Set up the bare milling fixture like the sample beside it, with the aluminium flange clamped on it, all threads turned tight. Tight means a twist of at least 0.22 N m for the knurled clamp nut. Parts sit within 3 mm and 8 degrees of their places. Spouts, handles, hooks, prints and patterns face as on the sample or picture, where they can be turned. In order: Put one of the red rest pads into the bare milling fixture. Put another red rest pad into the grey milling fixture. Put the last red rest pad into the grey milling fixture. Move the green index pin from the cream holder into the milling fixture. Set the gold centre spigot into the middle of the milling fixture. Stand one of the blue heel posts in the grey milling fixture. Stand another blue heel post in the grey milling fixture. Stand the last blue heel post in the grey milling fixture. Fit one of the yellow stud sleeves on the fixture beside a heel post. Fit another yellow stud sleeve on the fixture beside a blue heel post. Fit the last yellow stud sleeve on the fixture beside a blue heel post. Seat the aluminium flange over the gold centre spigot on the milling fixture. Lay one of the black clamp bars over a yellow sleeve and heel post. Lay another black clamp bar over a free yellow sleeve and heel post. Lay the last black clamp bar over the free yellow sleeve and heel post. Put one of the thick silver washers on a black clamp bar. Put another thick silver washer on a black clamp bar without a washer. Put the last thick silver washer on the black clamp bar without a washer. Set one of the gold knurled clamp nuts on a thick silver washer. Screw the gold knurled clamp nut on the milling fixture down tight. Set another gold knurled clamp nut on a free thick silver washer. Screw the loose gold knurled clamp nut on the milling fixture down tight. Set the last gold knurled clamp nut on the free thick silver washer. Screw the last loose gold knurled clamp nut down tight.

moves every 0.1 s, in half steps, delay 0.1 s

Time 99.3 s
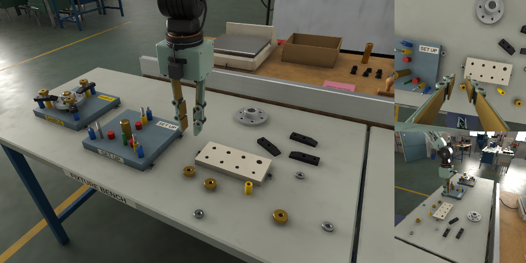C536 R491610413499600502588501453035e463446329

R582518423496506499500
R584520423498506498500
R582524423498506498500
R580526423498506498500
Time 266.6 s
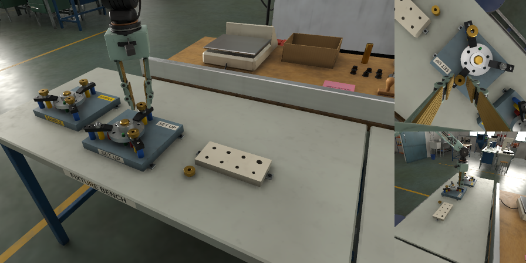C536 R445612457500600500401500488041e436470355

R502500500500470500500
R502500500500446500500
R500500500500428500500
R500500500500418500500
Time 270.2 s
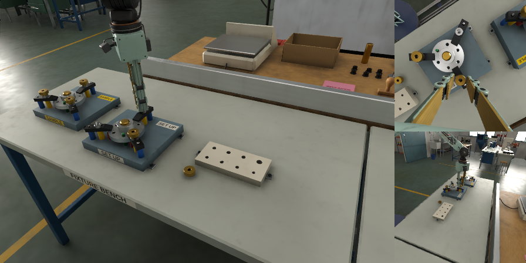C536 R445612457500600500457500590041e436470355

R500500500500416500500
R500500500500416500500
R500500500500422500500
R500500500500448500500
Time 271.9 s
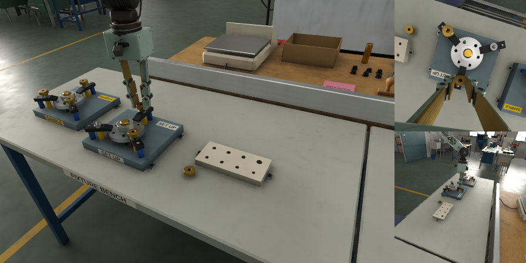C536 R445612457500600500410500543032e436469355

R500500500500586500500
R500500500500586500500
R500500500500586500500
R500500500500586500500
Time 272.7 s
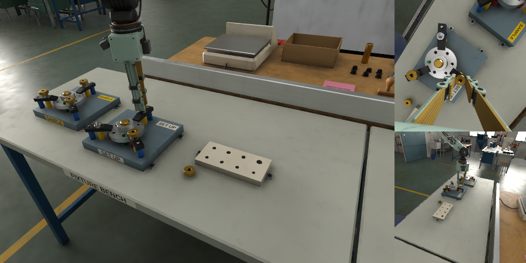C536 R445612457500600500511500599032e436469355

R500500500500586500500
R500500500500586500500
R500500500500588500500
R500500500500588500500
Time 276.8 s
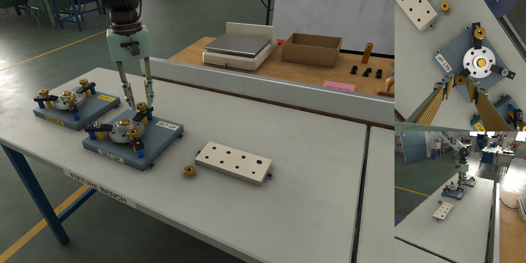C536 R445613457500600500405500468041e436470355

R500500500500416500500
R500500500500416500500
R500500500500416500500
R500500500500416500500
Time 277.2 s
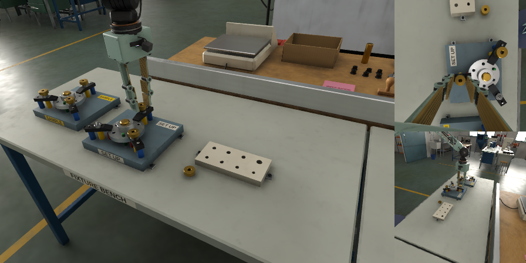C536 R445613457500600500439500420041e436470355

R500500500500416500500
R500500500500416500500
R500500500500416500500
R500500500500416500500
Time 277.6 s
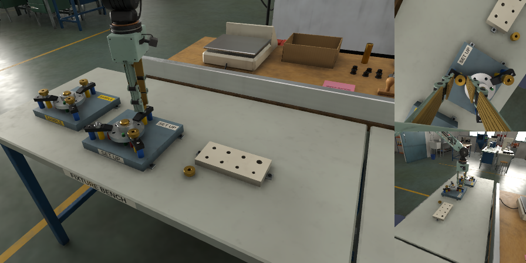C536 R445613457500600500495500400041e436470355

R500500500500416500500
R500500500500414500500
R500500500500414500500
R500500500500416500500
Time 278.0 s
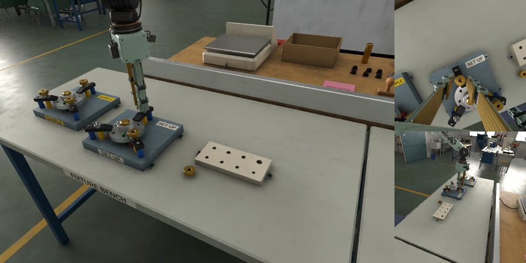C536 R445613457500600500553500415041e436470355

R500500500500416500500
R500500500500416500500
R500500500500416500500
R500500500500416500500
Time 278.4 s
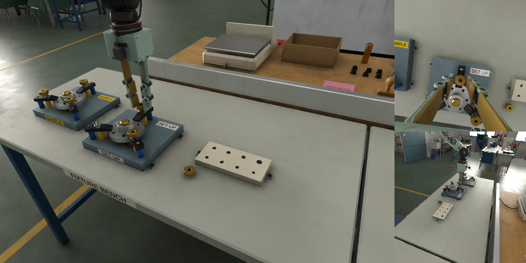C536 R445613457500600500592500461041e436470355

R500500500500416500500
R500500500500416500500
R500500500500416500500
R500500500500416500500
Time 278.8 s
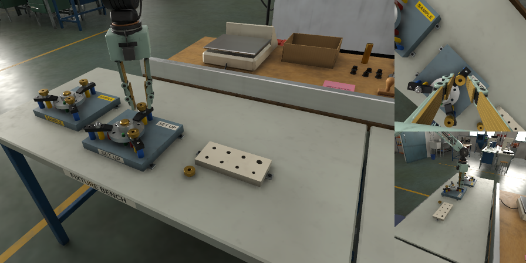C536 R445613457500600500598500520041e436470355

R500500500500416500500
R500500500500416500500
R500500500500416500500
R500500500500416500500
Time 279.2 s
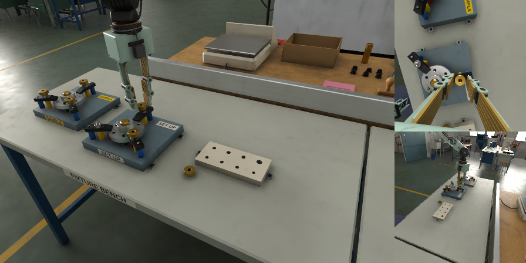C536 R445613457500600500569500572041e436470355

R500500500500416500500
R500500500500416500500
R500500500500416500500
R500502500500416500500
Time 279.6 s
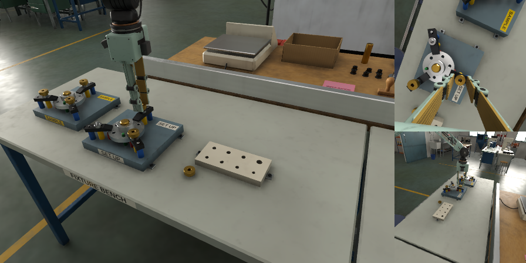C536 R445613457500600500516500599041e436470355

R500502500500416500500
R500500500500416500500
R500498500500416500500
R500500500500416500500
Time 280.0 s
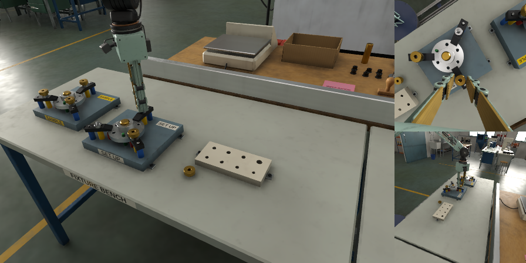C536 R445613457500600500457500590041e436470355

R500500500500416500500
R500500500500416502500
R500500500500422502500
R500502500500450500500
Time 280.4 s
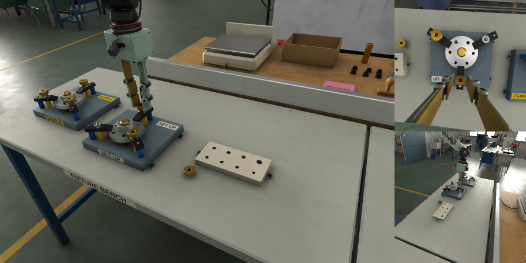C536 R445613457500600500413500550041e436470355

R500500500500480500500
hold
R500500500500500500478
hold
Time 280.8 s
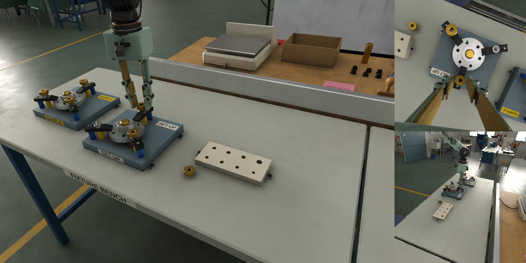C536 R445613457500600500404500529041e436470355

hold
hold
hold
hold
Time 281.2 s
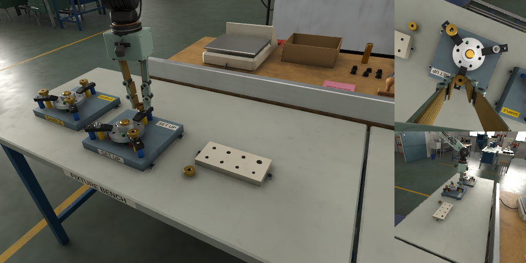C536 R445613457500600500404500529032e436470355

hold
hold
R500500500500536500500
R500500500500570500500
R500500500500586500500
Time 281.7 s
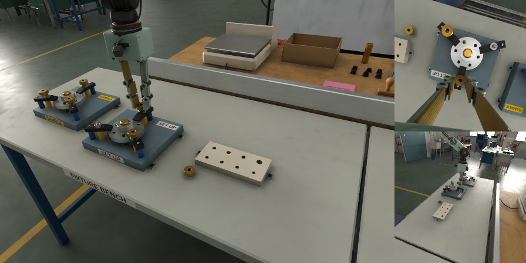C536 R445613457500600500410500544032e436470355

R500500500500586500500
R500500500500586500500
R500500500500586500500
R500500500500586500500
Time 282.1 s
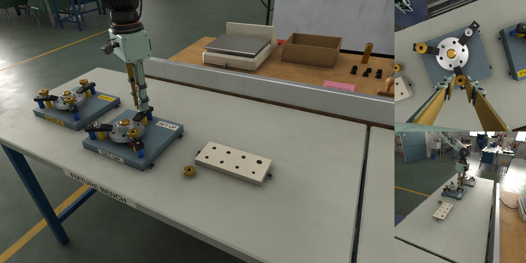C536 R445613457500600500452500588032e436470355

R500500500500586500500
R500500500500586500500
R500500500500586500500
R500500500500586500500
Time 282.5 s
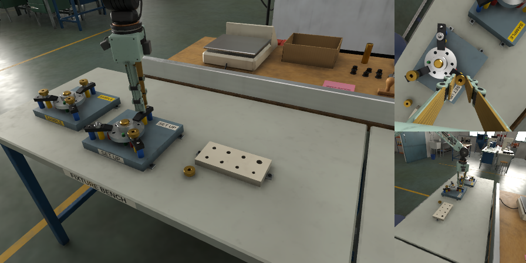C536 R445613457500600500512500599032e436470355

R500500500500586500500
R500500500500586500500
R500500500498586500500
R500500500498586500500
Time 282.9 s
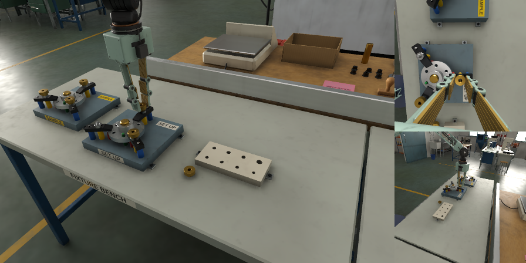C536 R445613457500600500567500574032e436470355

R500500500500586500500
R500500500500586500500
R500500500500586500500
R500500500500586500500
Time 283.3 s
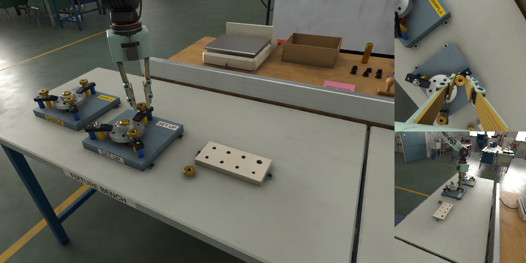C536 R445613457500600500598500522032e436470355

R500500500500586500500
R500500500500586500500
R500500500500586500500
R500500500500586500500
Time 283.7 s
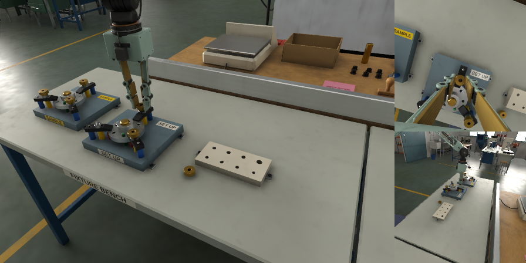C536 R445613457500600500592500462032e436470355

R500500500500586500500
R500500500500586500500
R500500500500586500500
R500500500500586500500
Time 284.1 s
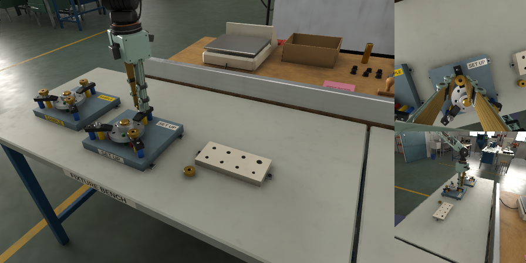C536 R445613457500600500553500415032e436470355

R500500500500586500500
R500500500500586500500
R500500500500586500500
R500500500500586500500
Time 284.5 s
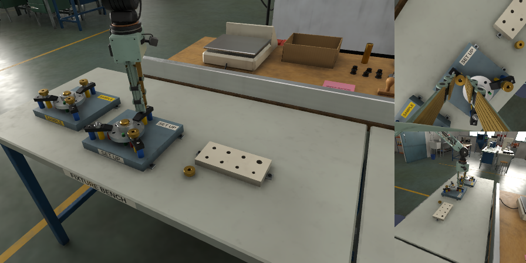C536 R445613457500600500494500400032e436470355

R500500500500586500500
R500500500500586500500
R500500500500586500500
R500500500500586500500
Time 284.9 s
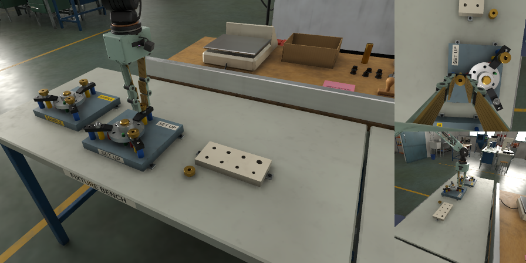C536 R445613457500600500438500422032e436470355

R500500500500586500500
R500500500500586500500
R500500500500582500510
R500500500500552500509
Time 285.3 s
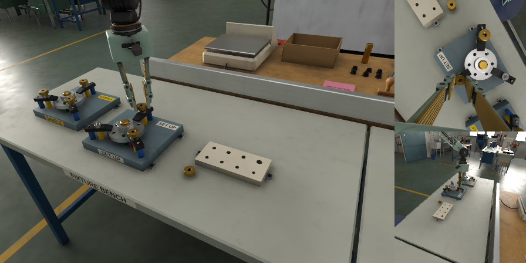C536 R445613457500600500404500472032e436470355

R500500500500520500500
hold
hold
hold
R500500500500486502500
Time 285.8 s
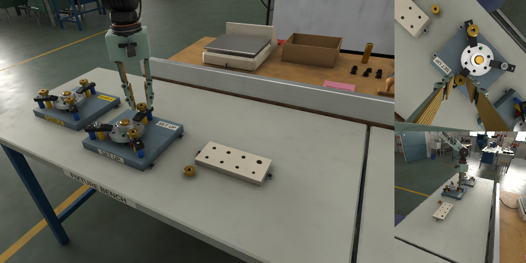C536 R445613457500600500401500488041e436470355

R500500500500470502500
R500500500500446500500
R500500500500428500500
R500500500500418500500
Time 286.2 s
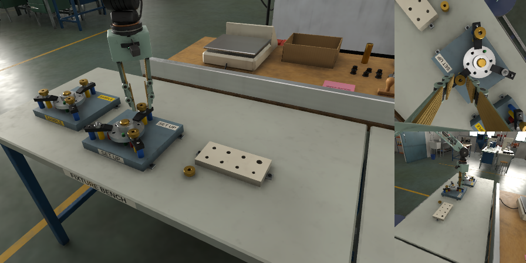C536 R445613457500600500405500468041e436470355

R502500500500416500500
R500500500500414500500
R500500500500414500500
R500500500500416500500
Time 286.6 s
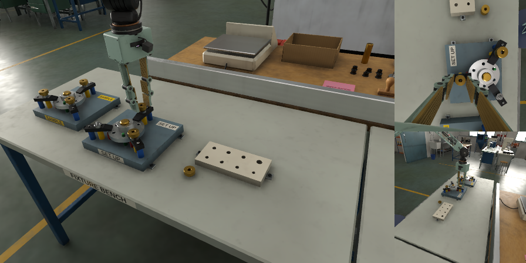C536 R445613457500600500440500420041e436470355

R500500500500416500500
R500500500500416500500
R500500500500416500500
R500500498500416502500
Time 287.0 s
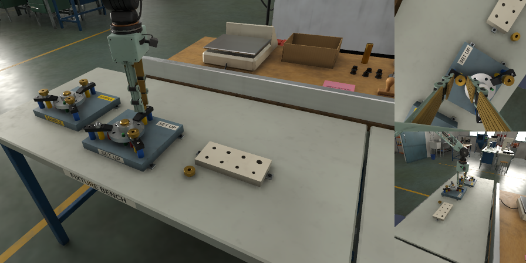C536 R445613457500600500496500400041e436470355

R500500500500416502500
R500500500500416500500
R500500500500416500500
R500500500500416500500
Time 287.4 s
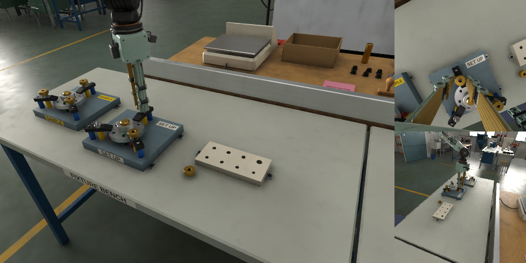C536 R445613457500600500553500415041e436470355

R500500500500416500500
R498500500502416500500
R500500500502416500500
R502500500500416500500
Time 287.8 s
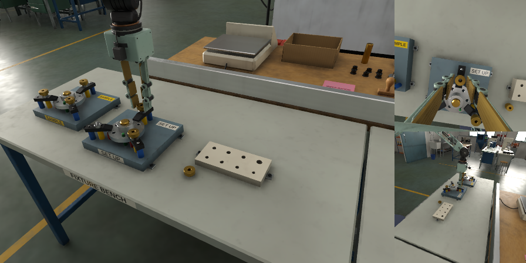C536 R445613457500600500592500461041e436470355

R500500500500414500500
R498500500500416500500
R500500500500416500500
R500500500500416500500
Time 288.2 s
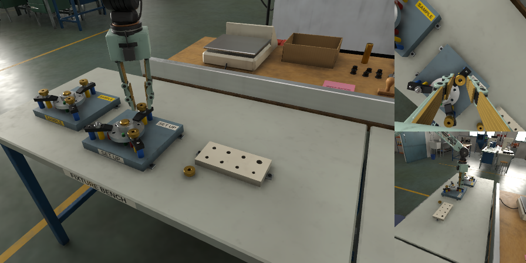C536 R445613457500600500598500520041e436470355

R500500500500416500500
R500500500500416500500
R500502500500416500500
R500500500500416500500
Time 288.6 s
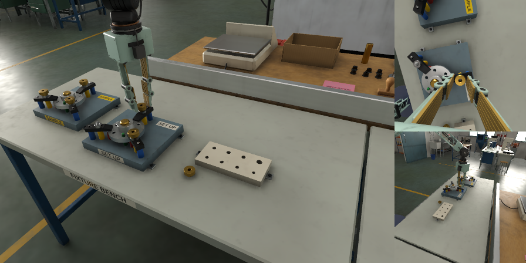C536 R445613457500600500569500572041e436470355

R500498500500416500500
R500500500500416500500
R500500500500416502500
R500500500502416502500
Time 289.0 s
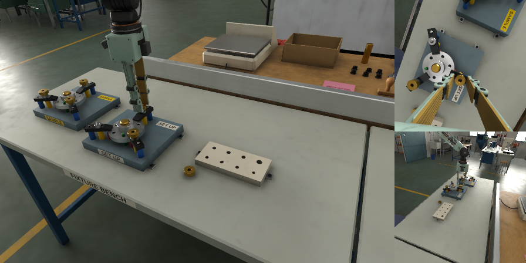C536 R445613457500600500516500599041e436470355

R500500500502416500500
R500500498500416500500
R500500500500414500500
R502502500500416500500
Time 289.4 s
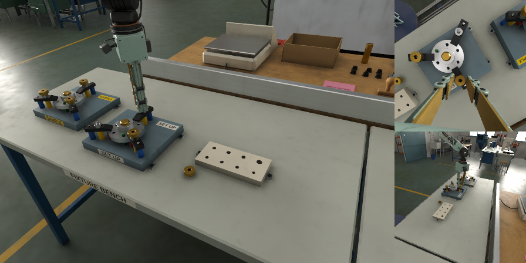C536 R445613457500600500457500590041e436470355

R500500500500416500500
R500500500500416500500
R500500500500422500500
R500500500500450500500
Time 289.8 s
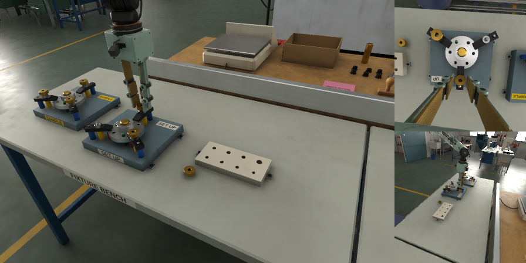C536 R445613457500600500413500550041e436470355

R500500500500480500500
hold
R500500500500502500478
hold
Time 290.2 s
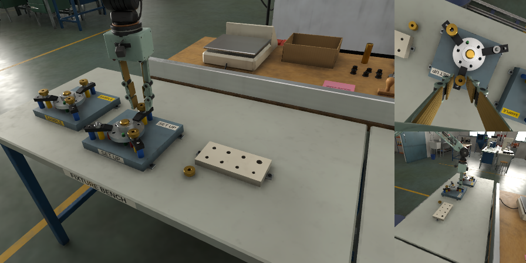C536 R445613457500600500404500529041e436470355

hold
hold
hold
hold
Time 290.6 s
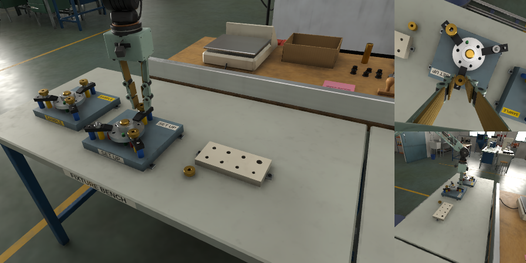C536 R445613457500600500404500529033e436470355

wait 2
R500500500500534500500
R500500500500568500500
R500500500500586500500
R500500500500586500500
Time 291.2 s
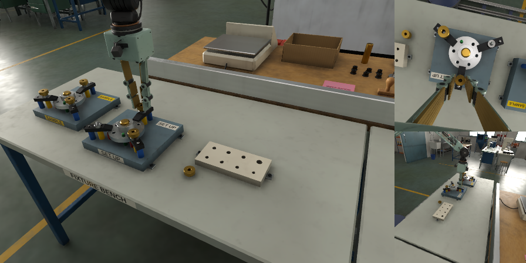C536 R445613457500600500414500550032e436470355

R500500500500586500500
R500500500500586500500
R500500500500586500500
R500500500500586500500
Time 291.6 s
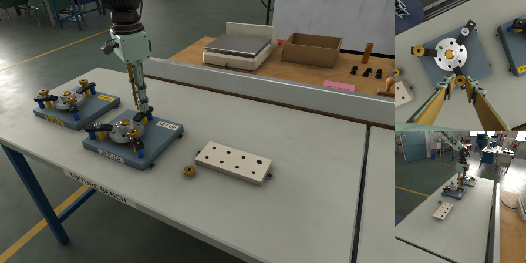C536 R445613457500600500459500591032e436470355

R500500500500586500500
R500500500500586500500
R500500500500586500500
R500500500500586500500
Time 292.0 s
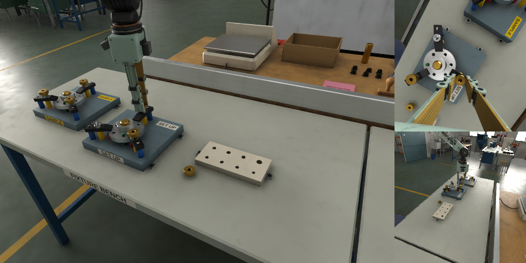C536 R445613457499600500519500598032e436470355

R500500500498586500500
R500500500498586500500
R500500500498586500500
R500500500500586500500
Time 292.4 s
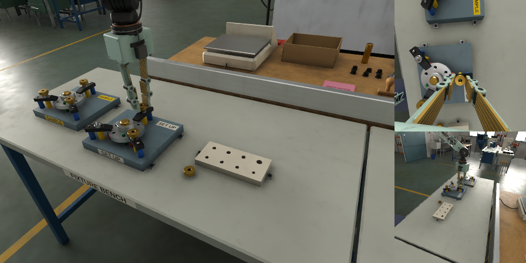C536 R445613457500600500572500569032e436470355

R500500500500586500500
R500500500500586500500
R500500500500586500500
R500500500500586500500
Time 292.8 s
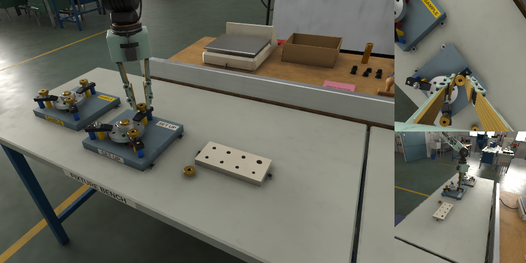C536 R445613457500600500599500515032e436470355

R500500500500586500500
R500500500500586500500
R500500500500586500500
R500500500500586500500
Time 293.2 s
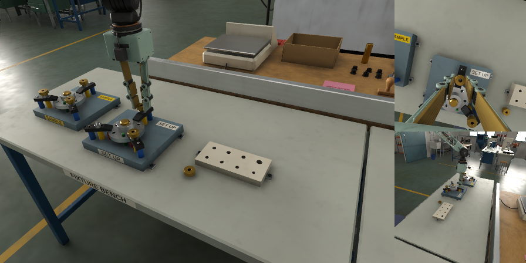C536 R445613457500600500589500455032e436470355

R500500500500586500500
R500500500500586500500
R500500500498586500500
R500500500498586500500
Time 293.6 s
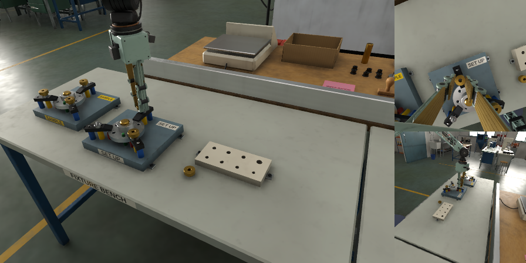C536 R445613457500600500547500412032e436470355

R500500500500588500500
R500500500500586500500
R500500500500586500500
R500500500500586500500
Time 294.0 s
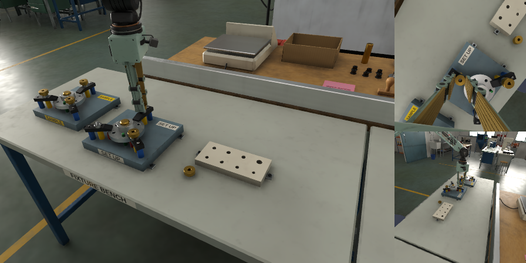C536 R445613457500600500487500401032e436470355

R500500500500586500500
R500500500500586500500
R500500500498586500500
R500500500498588500500
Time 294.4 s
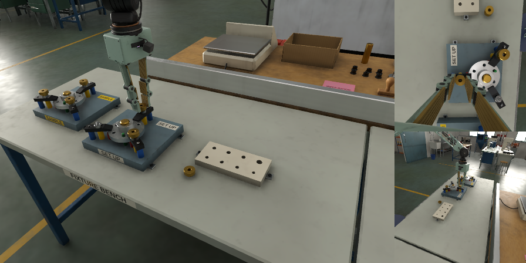C536 R445613457500600500432500427032e436470355

R500500500500586500500
R500500500500580500510
R500500500500552500508
hold
